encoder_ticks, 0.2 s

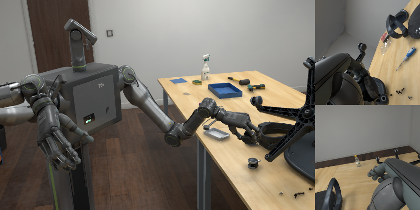R joints 24 103 135 64 -76 132, 551 -462 544, 62 35 -70, 48 -87 -1, 114, tips 18 -13 147, 25 124 148, 5 125 149, -15 125 145, -33 123 122. L joints 30 21 112 -3 -79 -3, 748 370 282, 43 39 -81, -90 15 -41, 46, tips 16 -22 148, 28 -83 150, 8 -89 149, -12 -51 67, -26 -49 61. Torso joints 754. Camera 1220 -1024 963, -55 77 -33, 82 57 -4
2322,3221,3588,2773,1181,3553,114,18,-13,147,25,124,148,5,125,149,-15,125,145,-33,123,122,2390,2282,3325,2018,1146,2009,46,16,-22,148,28,-83,150,8,-89,149,-12,-51,67,-26,-49,61,754

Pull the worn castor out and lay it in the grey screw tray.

2324,3218,3588,2773,1177,3551,114,18,-13,147,25,124,148,5,125,149,-15,125,145,-33,123,122,2390,2285,3330,2021,1141,2010,31,21,-61,136,25,-60,143,7,-70,143,-12,-51,67,-25,-49,61,754
